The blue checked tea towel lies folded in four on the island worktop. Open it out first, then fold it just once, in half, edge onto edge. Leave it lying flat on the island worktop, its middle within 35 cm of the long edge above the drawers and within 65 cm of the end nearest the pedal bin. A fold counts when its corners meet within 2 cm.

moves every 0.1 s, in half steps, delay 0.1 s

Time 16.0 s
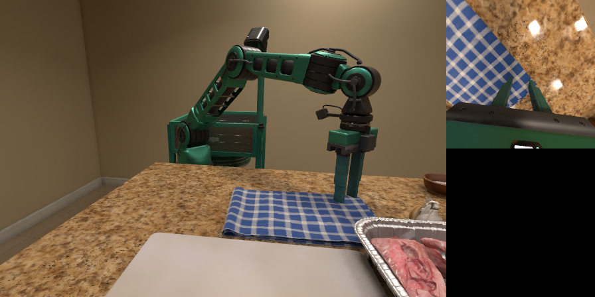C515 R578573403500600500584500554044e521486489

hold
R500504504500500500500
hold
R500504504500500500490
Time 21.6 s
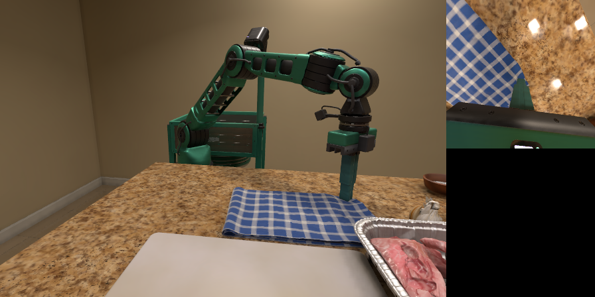C515 R578573403501600499584499554000e521485489

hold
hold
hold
R499494504
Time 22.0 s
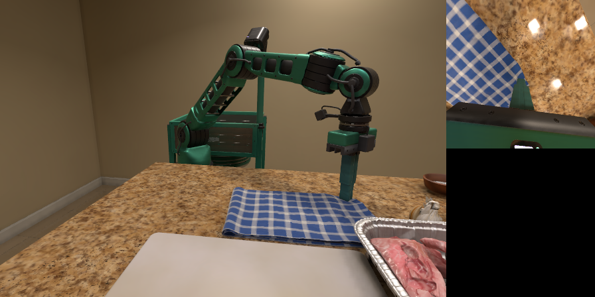C515 R578573403501600499584499554000e521485489

R499480504
R499464502
R499454502
R499460502
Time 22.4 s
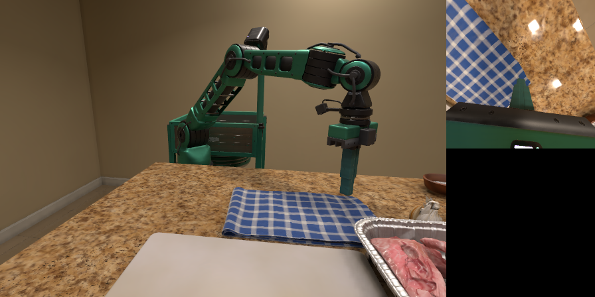C515 R578567403501600500584500554000e520484489

R500470504
hold
hold
hold
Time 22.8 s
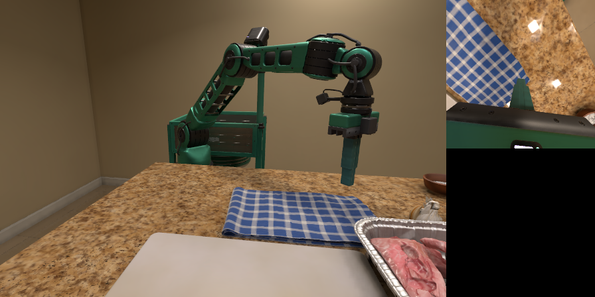C515 R578564403501600500584500554000e519484489

hold
R501496503499500502540
R501494503499500502540
R500496504500500500540
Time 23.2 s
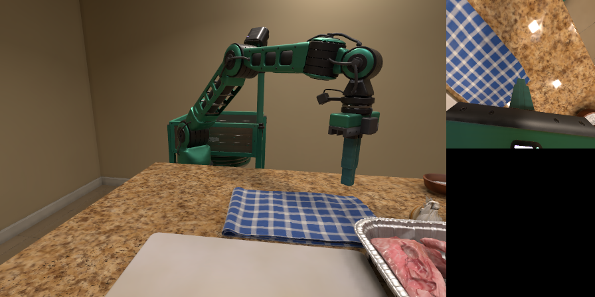C515 R578563403500600500584500554015e520484489

R499498504500500500529
hold
R501498503500500500500
hold
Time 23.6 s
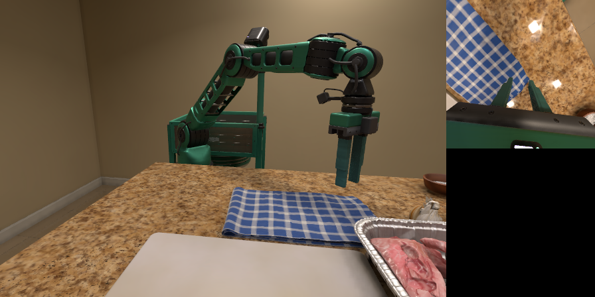C515 R578563403500600500584500554044e519484489

hold
hold
R494512500
R489526496
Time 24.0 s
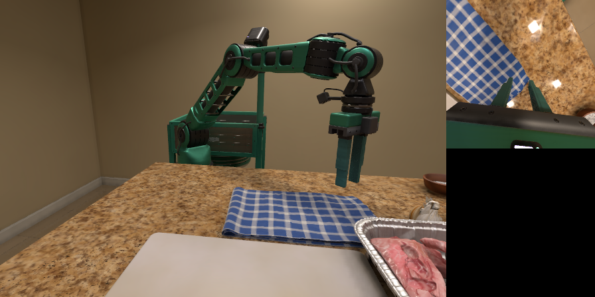C515 R577564403500600500584500554044e519484489

R488534493
R489534496
R493528497
R496520500
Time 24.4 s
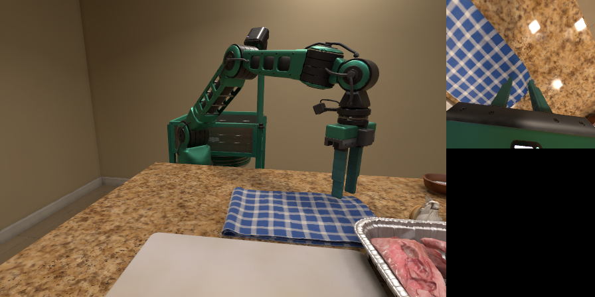C515 R575571401500600500584500554044e519485488

R499516502
R501514503
R500508504
hold
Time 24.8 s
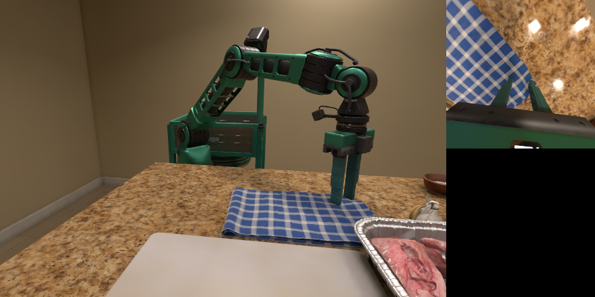C515 R575573401500600500584500554044e519485488

hold
hold
R500504504500500500490
R500506504500500500490
R501506503499500502490
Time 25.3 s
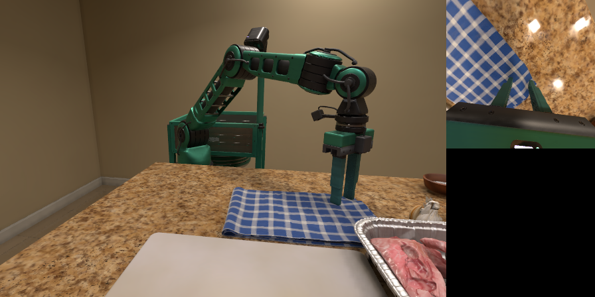C515 R575573401501600500585499553043e519485488

R501506503501500503490
R499506504501500503490
R499506504500500500490
R499506504499500502490
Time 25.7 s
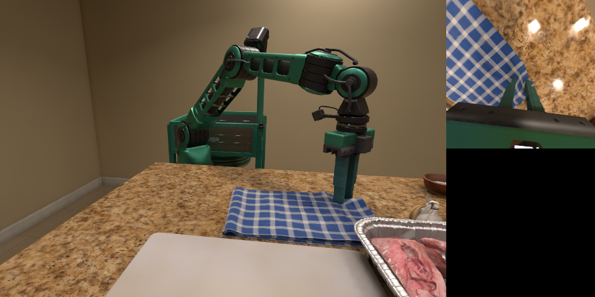C515 R575573401501600500584499554023e519485488

R499506504499500502490
R499506502499500502492
R499506502500500500493
hold
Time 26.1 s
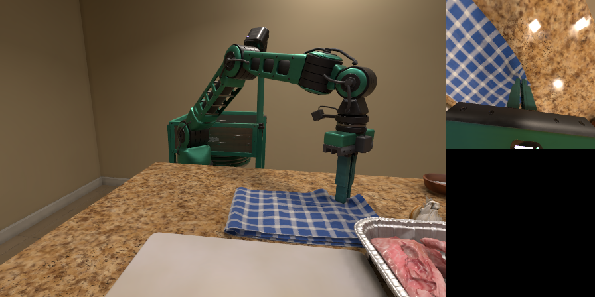C515 R575573401501600500584500554004e519485488

hold
hold
hold
hold
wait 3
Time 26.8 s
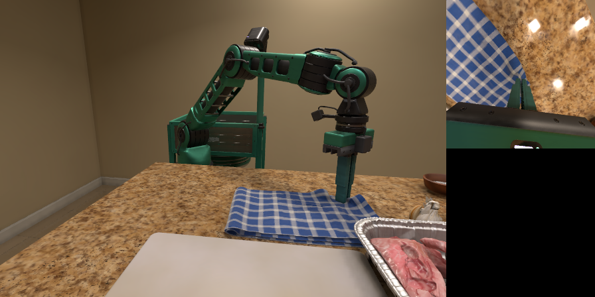C515 R575573401501600500584499554004e519485488

hold
hold
hold
hold
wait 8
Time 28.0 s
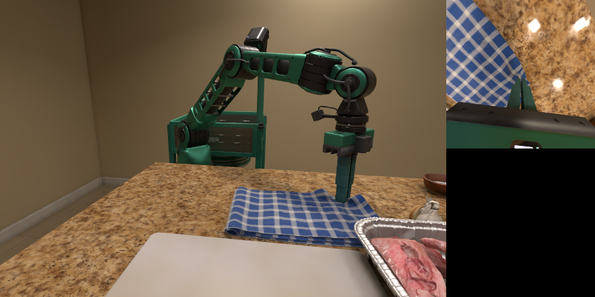C515 R575573401501600500584499554004e519485488

hold
hold
hold
hold
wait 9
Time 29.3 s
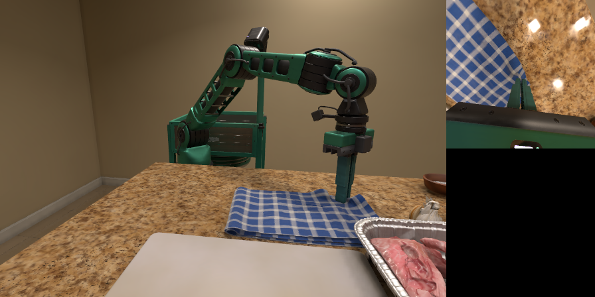C515 R575573401501600500584499554004e519485488

hold
hold
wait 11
R491492505494498498500
R482474508487496495500
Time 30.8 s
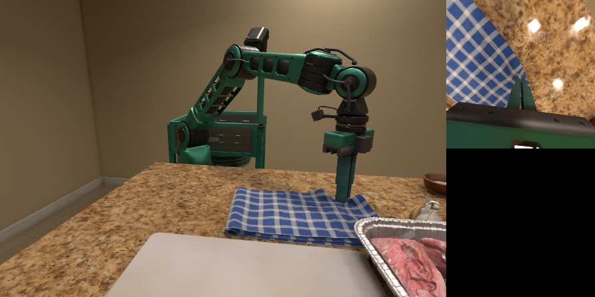C515 R575573401501600499584499554004e519484489

R468450511480494490495
R459432511477490487500
R445420514478482489500
R436420515485476494500
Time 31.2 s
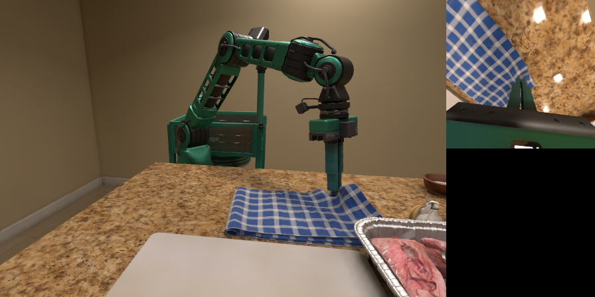C515 R567562403510598485581501559004e511468505

R425420515496470500500
R419426513502466505500
R419430513505464509500
R420430515506464511500
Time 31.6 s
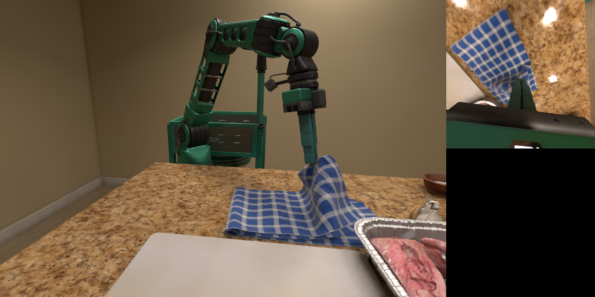C515 R551546405513598485565503576003e500461511

R419430515506464511500
R416428516507464509500
R420432515507464509500
R419430515507464509500
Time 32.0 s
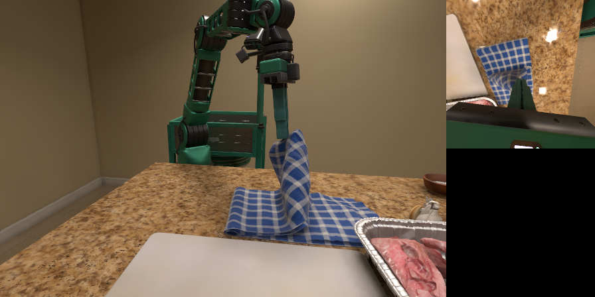C515 R533531408509599492542504591003e490459509

R419432515506464511500
R417436514507464509500
R409452517507460509500e434524445
R401476516505458509500
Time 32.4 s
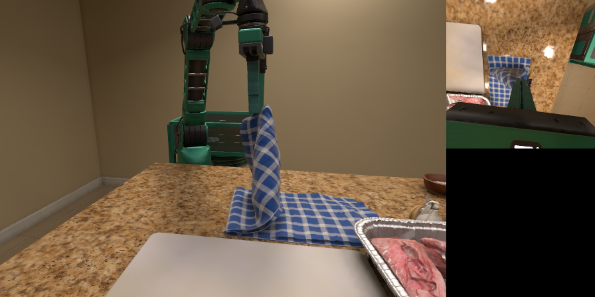C515 R515517410503600497515502599003e477459505

R409514517504460506500
R416546516503464503500
R430554513502470501500
R447548513502476501500
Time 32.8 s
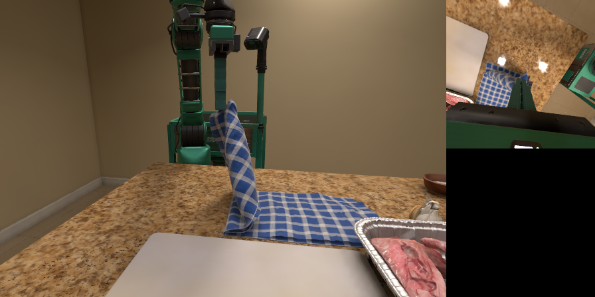C515 R495521413500600500487500599003e473458506

R455546514502480501500
R458546513502482501500e542516476
R454544514499482502500e547512484
R450542512499480502500e541512489
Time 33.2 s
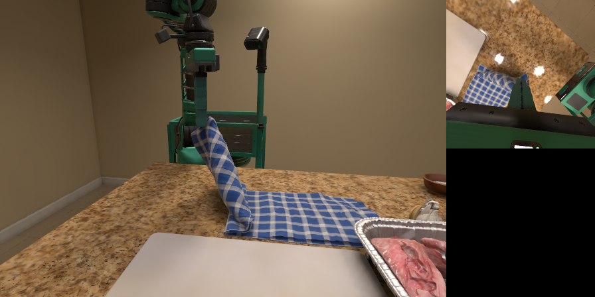C515 R485531415501600501472499596003e482459507

R445546513499478502500e536512486
R432558514497474501500e538518476
R420566515497468501500
R416570516497466501500
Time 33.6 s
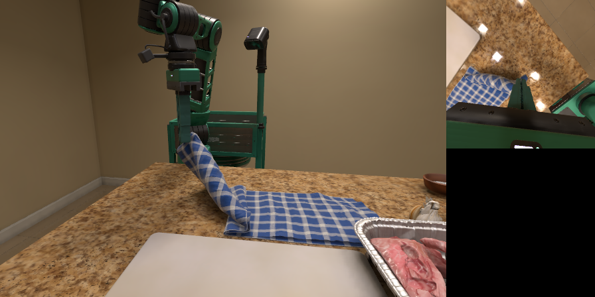C515 R472543417501600501455500589003e491459508

R418568517499466502500
R420568515499468502500
R420570515499472502500
R429564515499478502500
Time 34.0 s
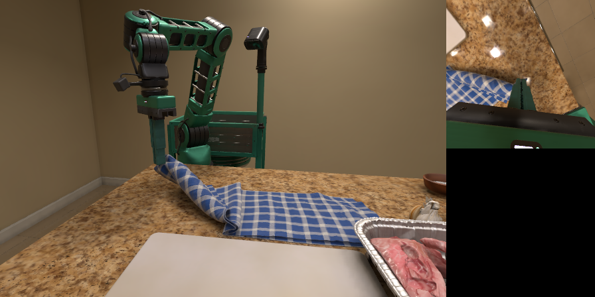C515 R455558419501600500435501576003e497465500

R441554513499482502500
R458538509499488502500
R474522507499494502500
hold
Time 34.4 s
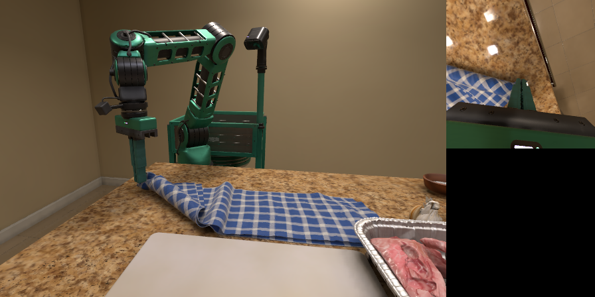C515 R443569421501600500427501568003e497470494

R499500504
hold
hold
R503494503500498500540
R501488503500498500540
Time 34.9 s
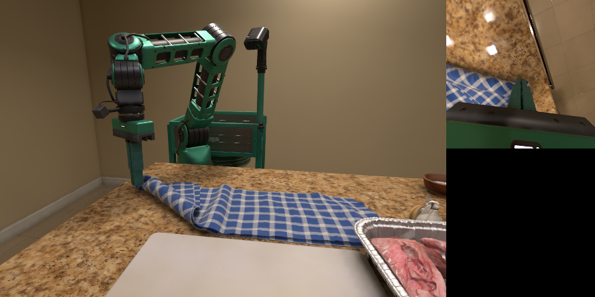C515 R443570421500600500427500568003e497470494

R500476504500500500540
R502466505500502500540
R509456504500514500518
R516456504499528502500
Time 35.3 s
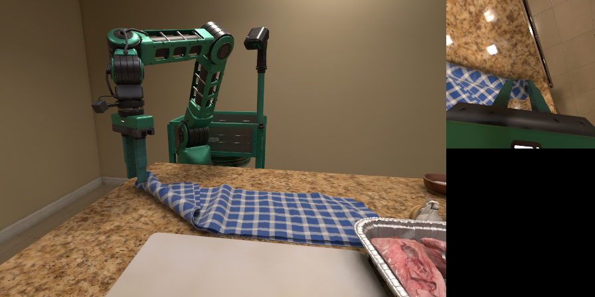C515 R443564421501600500428500569044e495467497

R523468507499546502500e484498496
R530484506500560500500
R532496506500564500500
R534498507500566500500
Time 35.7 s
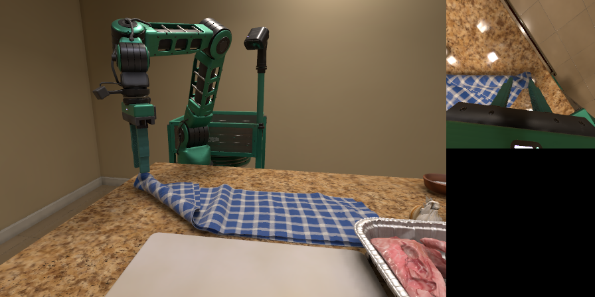C515 R448559421500600500458500591044e494463503

R536500508500568500500
R534500507499568502500
R534500507499568502500
R534502507500566500500
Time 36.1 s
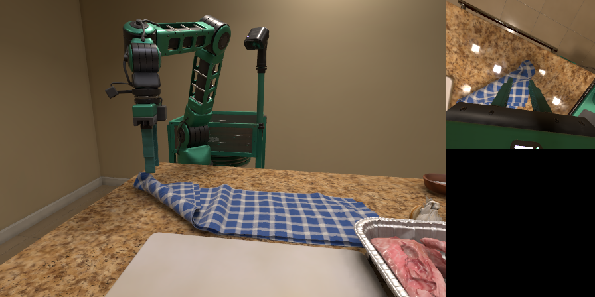C515 R455559422500600500507500600044e494460509

R532500506500566500500e496506488
R534500507499568502500e499506487
R536500508499568502500e496506488
R534500507500568500500e493504486
